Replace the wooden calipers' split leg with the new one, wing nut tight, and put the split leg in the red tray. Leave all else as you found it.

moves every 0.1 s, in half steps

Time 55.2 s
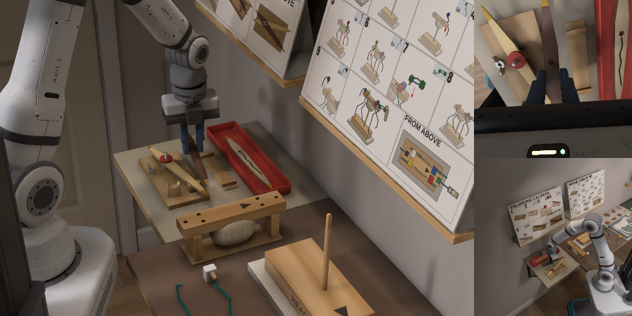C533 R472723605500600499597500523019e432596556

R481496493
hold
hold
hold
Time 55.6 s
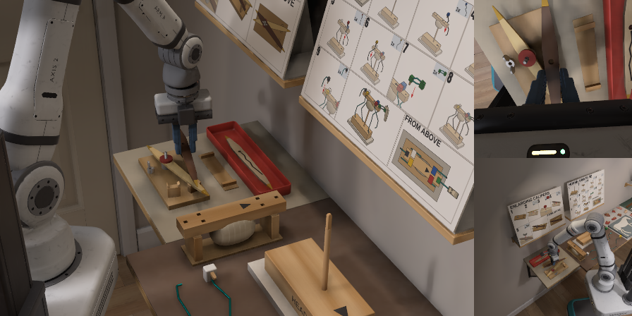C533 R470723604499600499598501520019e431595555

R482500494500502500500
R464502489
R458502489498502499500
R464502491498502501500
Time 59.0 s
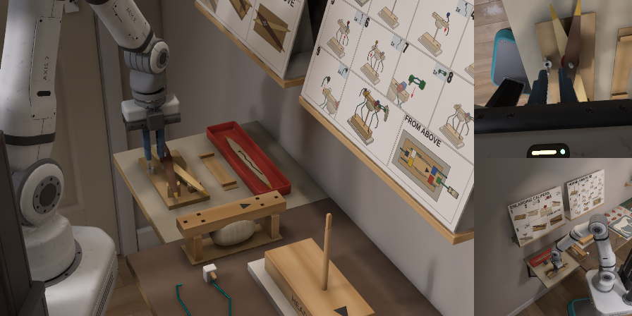C533 R453725602500600498595501532015e424593553

R486510502500490500500
hold
hold
hold
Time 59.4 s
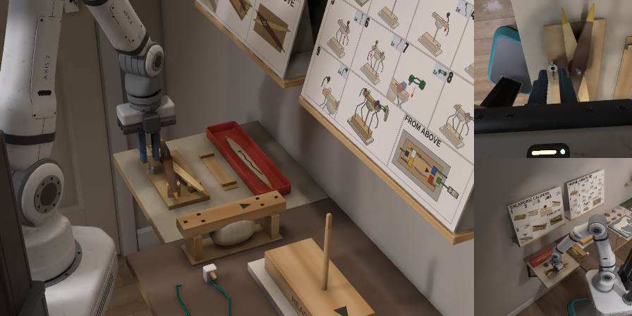C533 R451727602500600498593501538015e423593554

R500508500501500502500
R500516500502498501500
R500520500
R500518500
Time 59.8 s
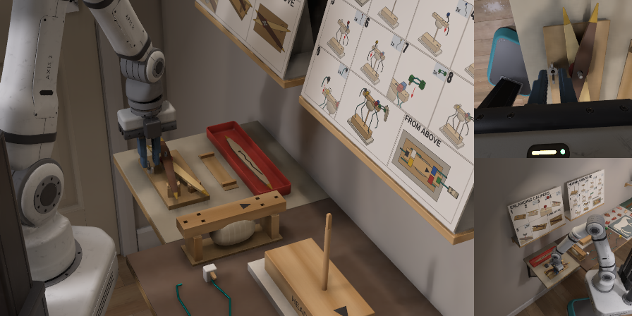C533 R451730602499600499592501539015e425594556

R500514500
hold
R500502500
R500500500500500500485
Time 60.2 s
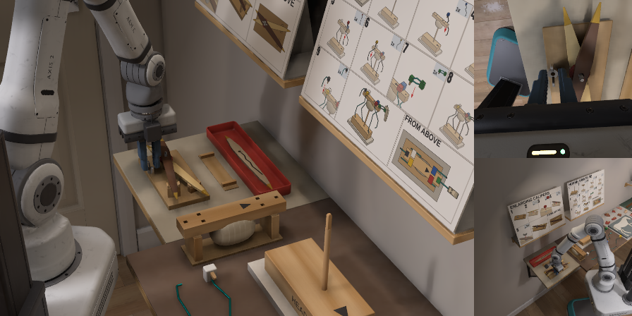C533 R451731602499600499592501539015e426595558

hold
hold
hold
hold
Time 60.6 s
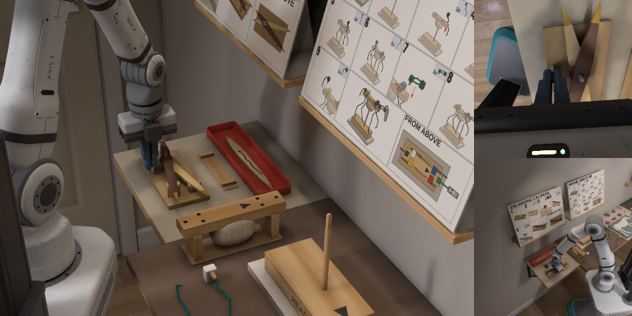C533 R451731602499600499592501539003e426595558

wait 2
R500494500
R500484500
R504466501
R509452502
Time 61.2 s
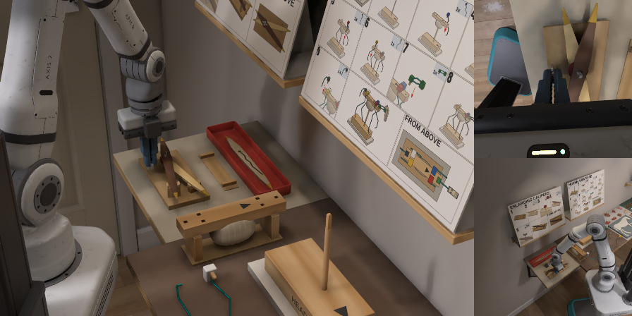C533 R451728602499600499592501539003e424594555

R514452507
R517462508498498501500
R512480507
R505494503500500500500
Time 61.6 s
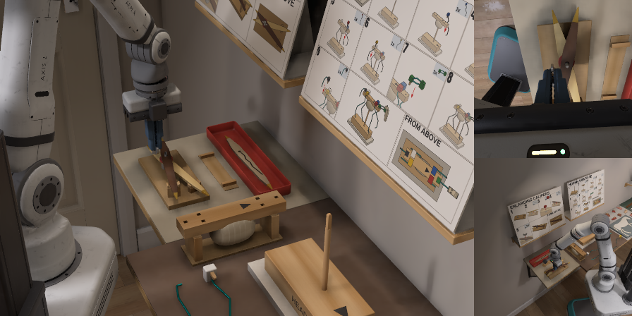C533 R454720604499600499592502539003e422592551

hold
hold
R510500506
R519500509
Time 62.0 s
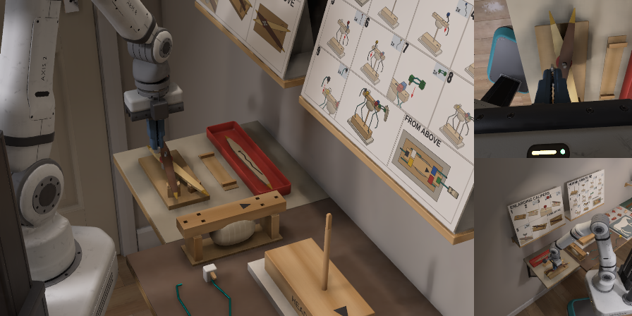C533 R456720604499600499592501539003e423592551

R522502511
R517504510
R511502510
R505502505
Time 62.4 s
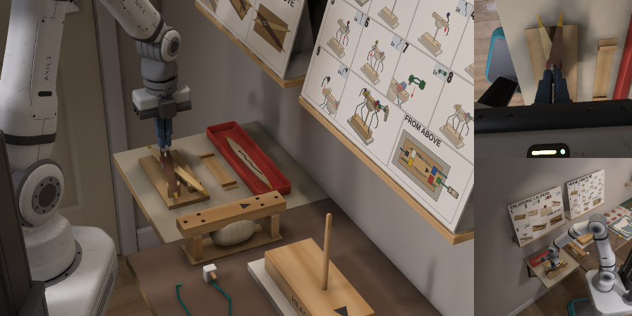C533 R459721607499600499592501539003e425593553

R502506501
R502510499
R500512500
R500512500
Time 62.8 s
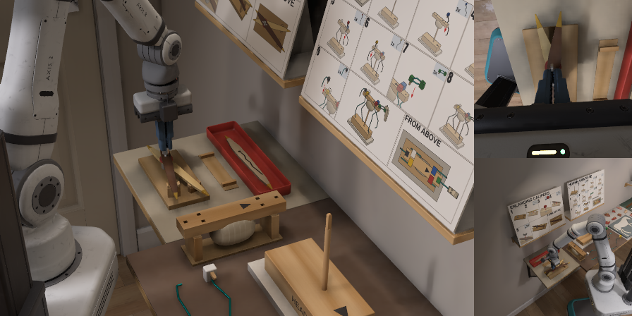C533 R459723607499600499592501539003e426594555

hold
hold
hold
R500500500499542498500
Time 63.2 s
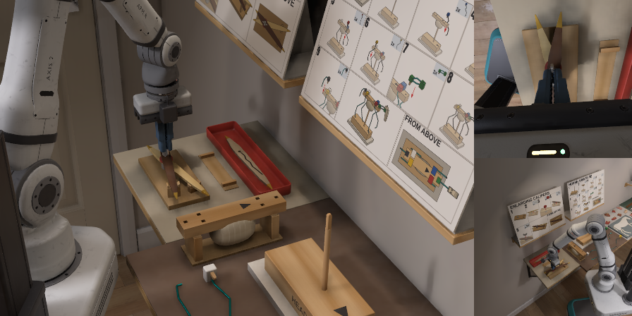C533 R459723607499600499592501539003e426594555

R500500500499586498500
R500500500500604500500
R500500500500600500537
R500500500500564500500
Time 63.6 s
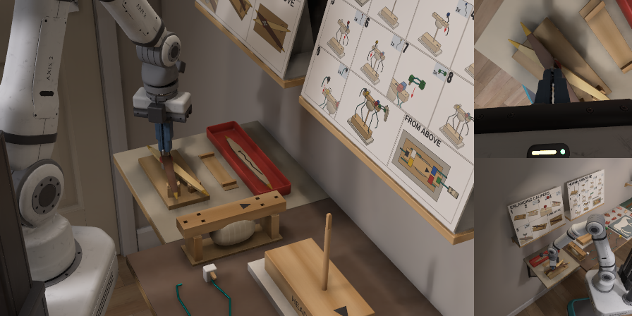C533 R459723607500600499594500467006e426594555

hold
hold
R500500500500500500500
hold
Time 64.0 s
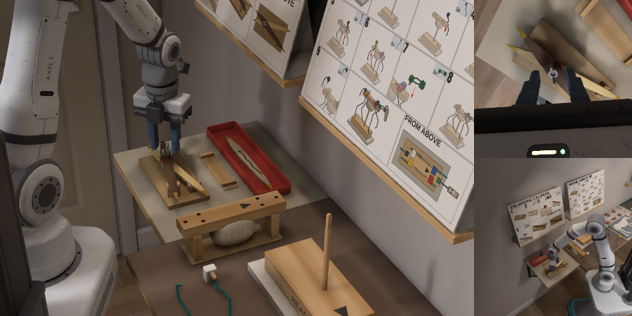C533 R459723607499600499593500463037e426594555

hold
hold
R498498499
R488498493500498500500
R476496488500494500500
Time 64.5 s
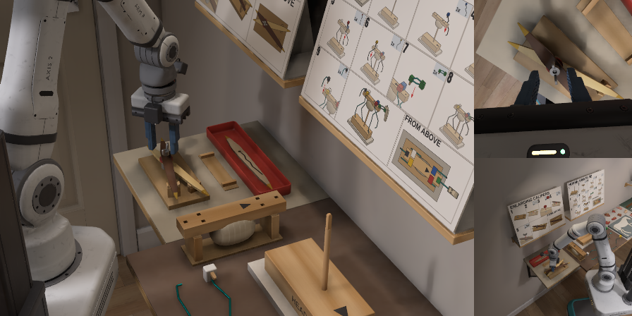C533 R457723606499600499593500464040e426594555

R471498485500490500500
R469500484500488500500
R468500496500488500500
R468500513500486500500
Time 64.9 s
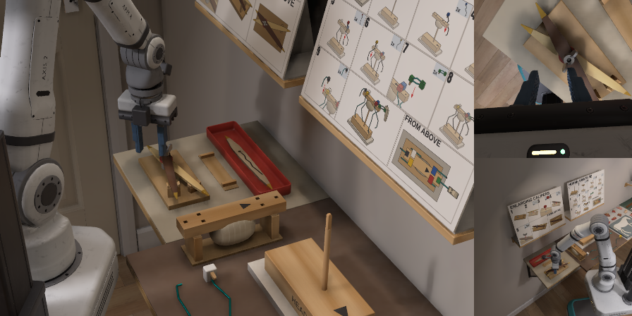C533 R451723604500600500596500472040e422593552

R479500530499484502500
R495500545499484502500
R515500541500484500500
R529500532502484499500
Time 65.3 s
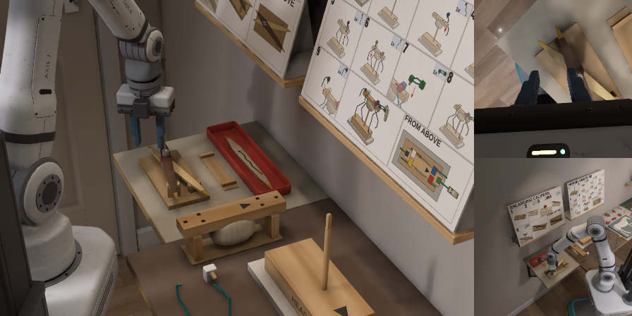C533 R451723612500600499599500484039e423594557

R536500505502484499500
R534500480500484500500
R523500461500484500500
R507500448500484500500
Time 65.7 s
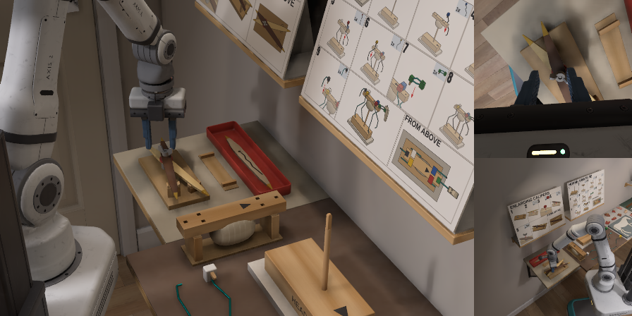C533 R457723607499600499600501495040e425594556

R486500450500484500500
R473500462500486500500
R466500488500486500500
R464500512498484501500
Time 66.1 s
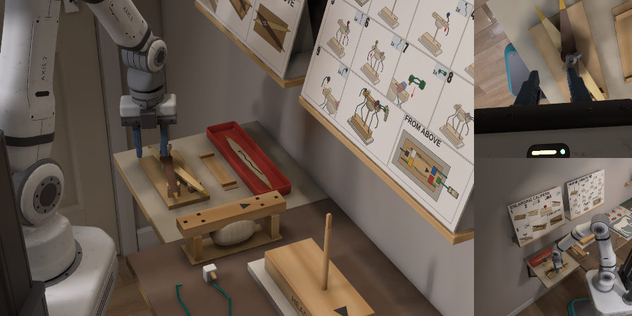C533 R451723602499600500600501507040e422592551

R473500532498484501500
R489500544500484500500
R511500542500484500500
R527500530500484500500
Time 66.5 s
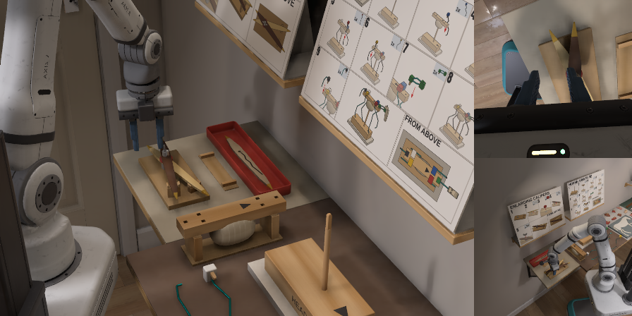C533 R451723609500600499598501518039e422594556

R536500505501484502500
R538500481502484499500
R529500461502484499500
R513500449500484500500
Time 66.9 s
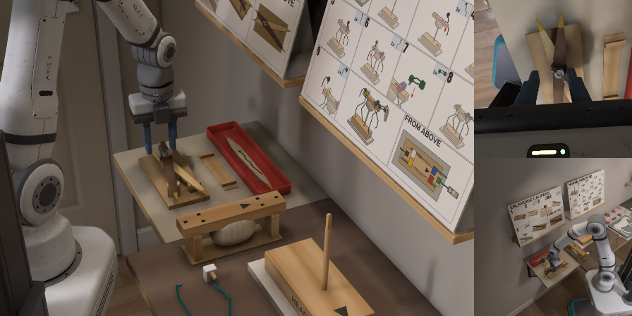C533 R457723605499600500595501530040e425594555

R493500452500486500500
R477500467500486500500
R466500488498484501500
R461500510498484501500
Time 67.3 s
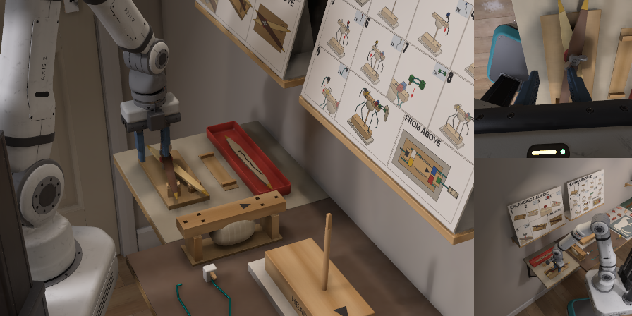C533 R452724600499600499591501541040e423592550

R469500531500484500500
R485500543500484500500
R507500540500484500500
R526500526500484500500
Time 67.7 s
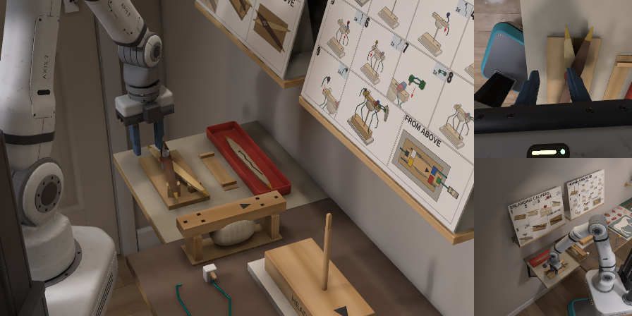C533 R451724607499600499586501551039e422593554

R538500504500484500500
R544500486502484499500
R536500465502486499500
R522500453500486500500
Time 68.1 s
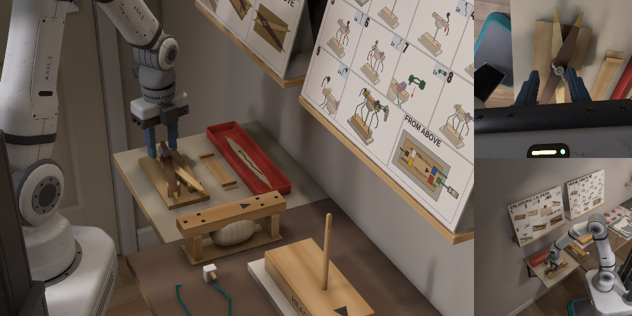C533 R458724603499600499580501560040e425594554

R498500455500484500500
R479500468500484500500
R464500489498484501500
R459500509498484501500
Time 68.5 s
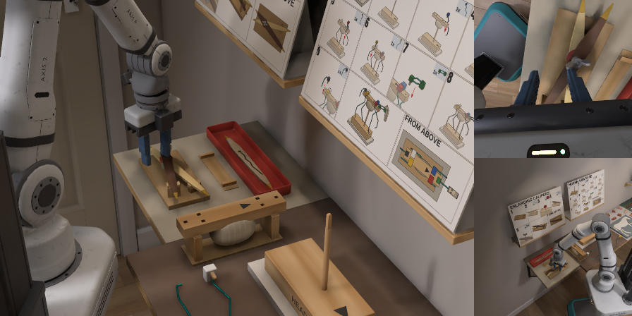C533 R455724598499600499573501568040e423592550

R467500530500484500500
R481500538500484500500
R504500538500484500500
R526500528500484500500
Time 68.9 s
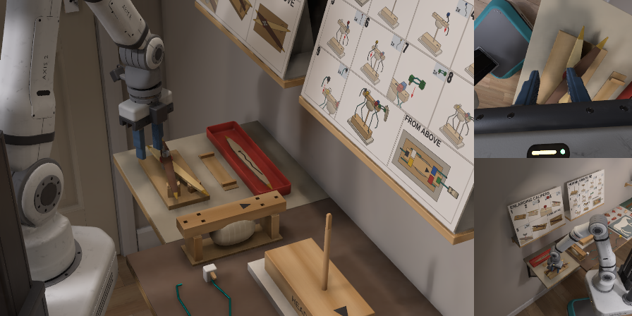C533 R452724605499600498563502577039e423593554

R541500508502484499500
R547500489502486499500
R539500477502488499500
R526500474500490500500
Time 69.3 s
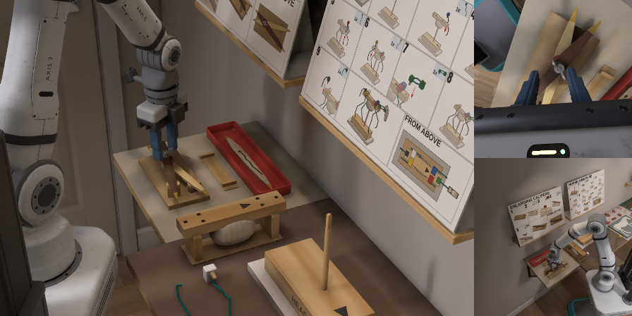C533 R460724603499600499555501583040e426594554

R511500478500494500500
R503500489500496500472
R498500507
R494502524
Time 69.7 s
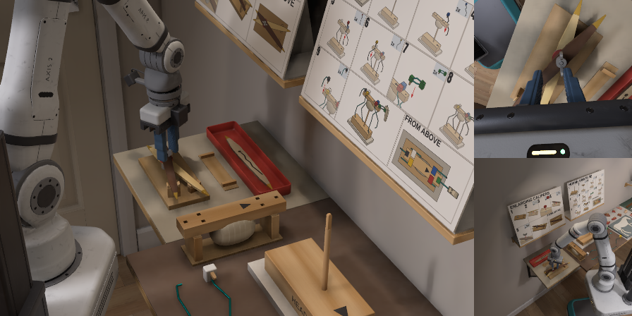C533 R460724602499600500553501585025e427594553

R491502527
R492502523
R495500514500500500487
hold
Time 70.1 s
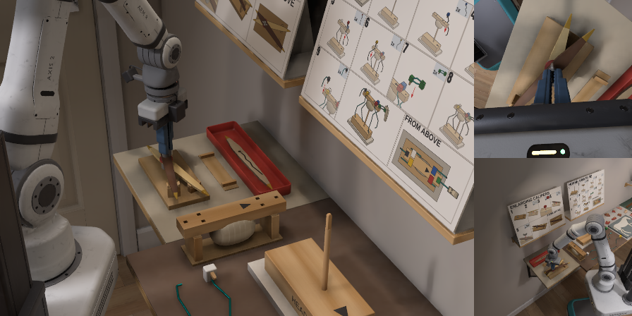C533 R459724606499600499553501585003e427595556

hold
hold
R498500501500520500500
R498500501500554500500
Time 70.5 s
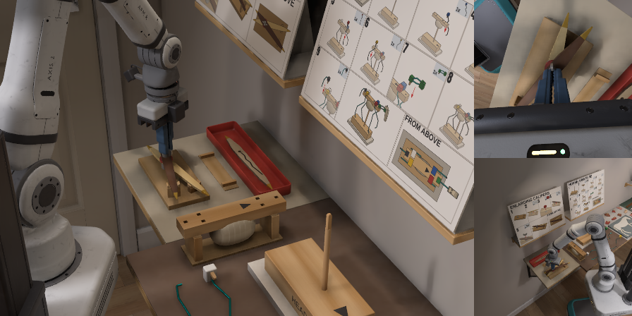C533 R459724606499600499561501579003e427595556

R498500501500580500500
R498500501500590500500
R498500501500590500500
R501500502500590500500
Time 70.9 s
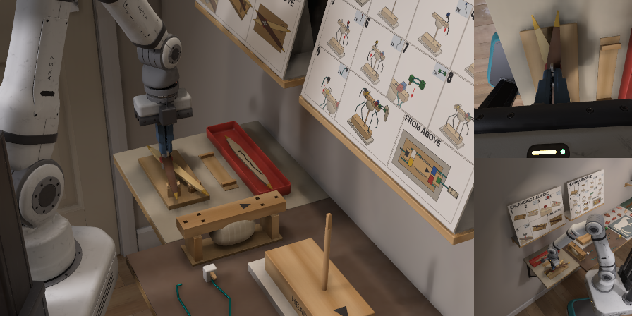C533 R459724606499600499596501527003e427595556

R501498502500592500500
R501498502499592498500
R501498502499582498500
R501498502500566500500
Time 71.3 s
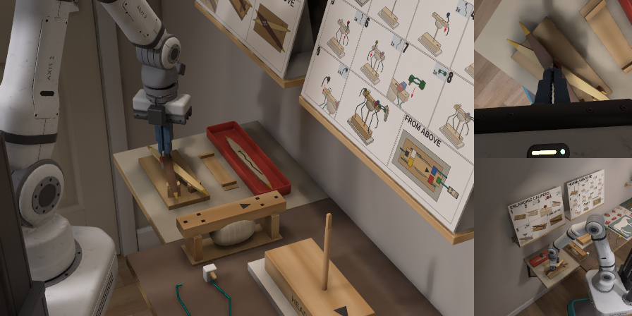C533 R459724606500600499594500467003e427595556

R501498502500546500500
R501498502500524500500
hold
hold
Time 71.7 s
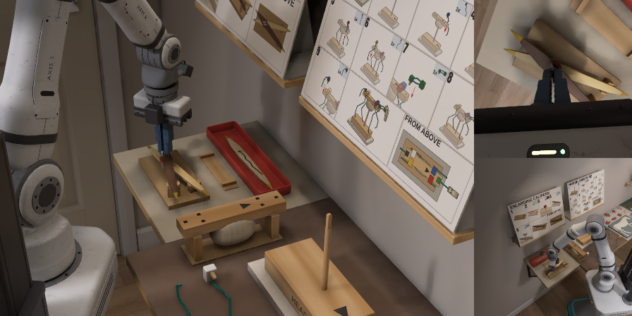C533 R459724606499600499589500454004e427595556

R501498502500502500514
R501498502500502500511
hold
hold
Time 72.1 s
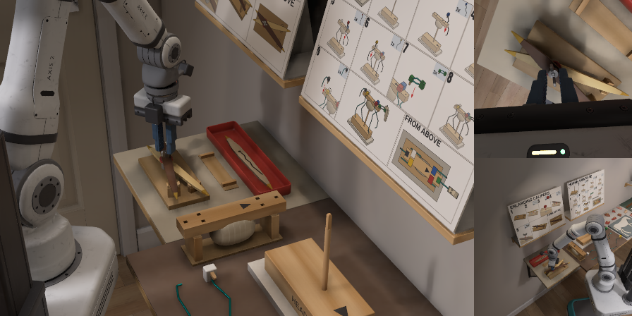C533 R459724607499600499589500454015e427595556

R499494498
R499484498
R499468498500500500540
R498452499500500500540
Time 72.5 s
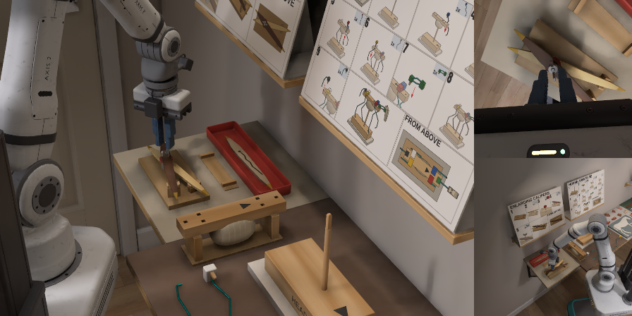C533 R459719606499600499589500454015e425593554

R486432493500500500540
R470414487500500500540
R453410478500500500540
R439420473500500500540
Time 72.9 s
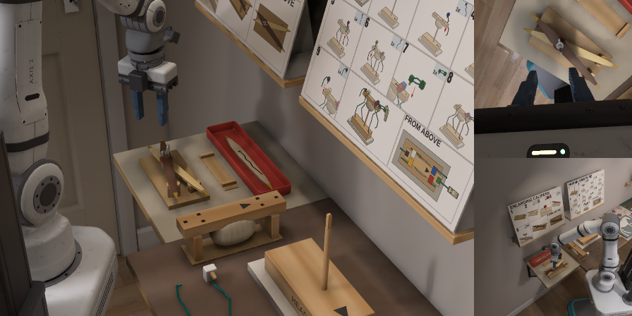C533 R451702603500600500589500454050e416589540

R439438473500500500540
R453458479499500502540
R474478488499500502540
R491492496498500501538
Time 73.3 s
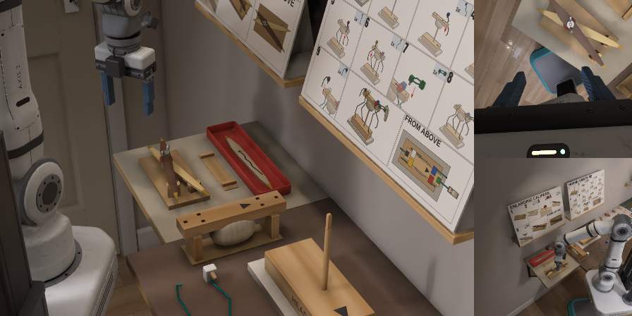C533 R443694599500600499589500454086e408587528

hold
hold
hold
hold
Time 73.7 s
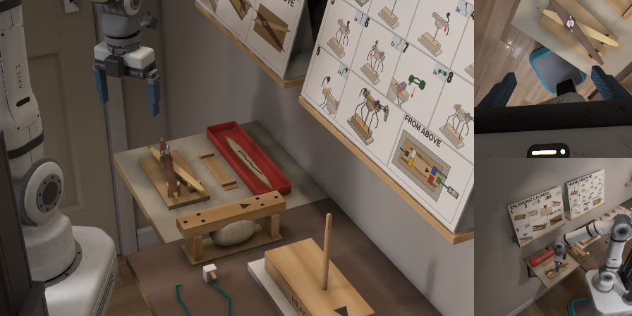C533 R443694599500600499589500454110e408587528

hold
hold
hold
hold
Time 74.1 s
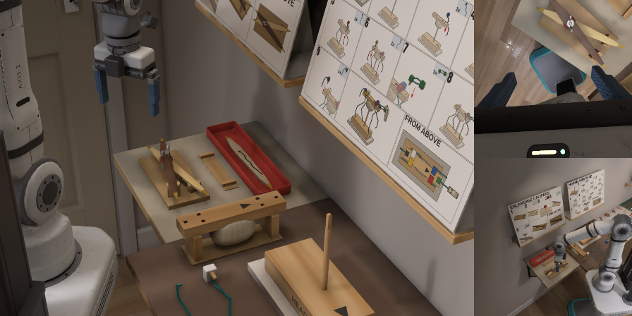C533 R443694599500600499589500454110e408587528

hold
hold
hold
hold
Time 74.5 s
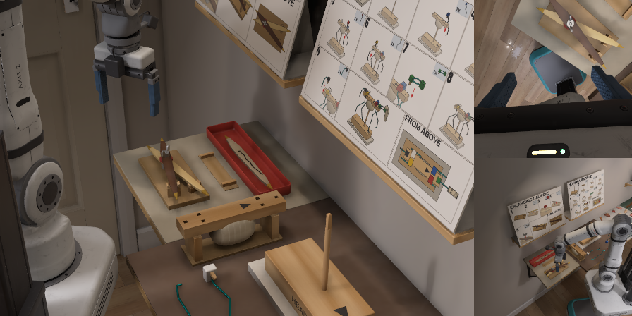C533 R443694599500600499589500454110e408587528

done
